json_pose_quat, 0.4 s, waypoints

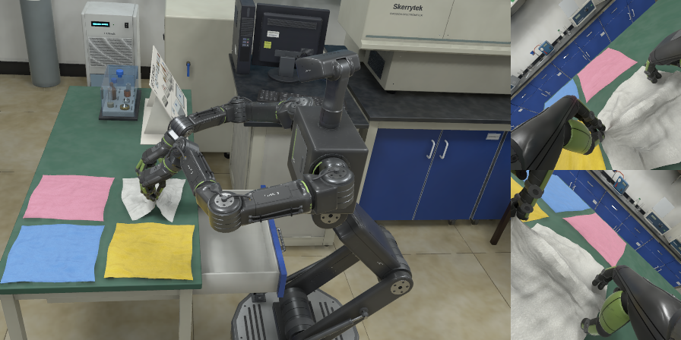R 561 -229 822, -1 0 -100, 99 13 -1, 62, tips 15 8 124, 24 85 126, 7 86 125, -10 40 66, -21 39 60. L 558 -38 878, 0 -1 -100, -100 9 0, 0, tips 16 -37 124, 24 -47 125, 6 -44 124, -10 -43 56, -22 -42 51. Base. Camera 494 1369 1918, -16 -82 -55, -99 13 9
{"right": {"position": [0.561, -0.229, 0.822], "rotation": [0.005, -0.658, -0.753, 0.002], "gripper": 0.062, "thumb": [0.015, 0.008, 0.124], "index": [0.024, 0.085, 0.126], "middle": [0.007, 0.086, 0.125], "ring": [-0.010, 0.040, 0.066], "little": [-0.021, 0.039, 0.060]}, "left": {"position": [0.558, -0.038, 0.878], "rotation": [0.002, 0.673, -0.739, 0.005], "gripper": 0.000, "thumb": [0.016, -0.037, 0.124], "index": [0.024, -0.047, 0.125], "middle": [0.006, -0.044, 0.124], "ring": [-0.010, -0.043, 0.056], "little": [-0.022, -0.042, 0.051]}, "base": [0.000, 0.000, 0.000]}

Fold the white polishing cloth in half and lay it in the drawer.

{"right": {"position": [0.562, -0.229, 0.818], "rotation": [0.004, -0.659, -0.752, 0.002], "gripper": 0.063, "ring": [-0.010, 0.040, 0.065]}, "left": {"position": [0.558, -0.038, 0.879], "rotation": [-0.001, 0.673, -0.740, 0.002], "thumb": [0.019, -0.069, 0.108], "index": [0.018, -0.032, 0.117], "middle": [0.004, -0.031, 0.115], "little": [-0.021, -0.041, 0.051]}}
